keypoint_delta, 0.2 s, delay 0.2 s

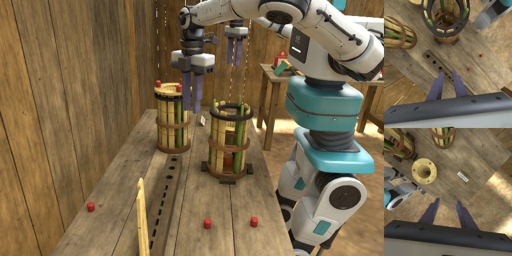R 209 260 1374, 0 100 0, -44 0 90, 54. L 4 293 804, 0 100 0, 76 0 -65, 28. Base. Camera 608, 1 41 91, 100 -2 0

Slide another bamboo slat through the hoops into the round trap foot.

R500500500 L446500411504500506494500492 B500500500
